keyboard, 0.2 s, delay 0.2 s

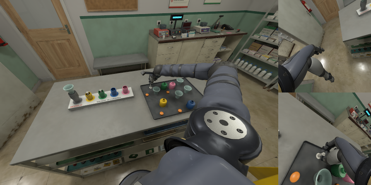R 104 533 646, 0 100 0, -9 0 100, 8, tips 15 35 125, 24 58 126, 7 57 125, -10 40 66, -22 39 59. L -578 289 -183, 0 100 0, 65 0 -76, 96, tips 15 12 123, 21 -106 124, 4 -106 125, -13 -107 122, -28 -104 102. Base. Head -41 45. Camera 584, 0 70 71, 100 0 0

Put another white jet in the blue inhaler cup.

R> a27 r20 s9 q1 x8 ring 0 1 -1
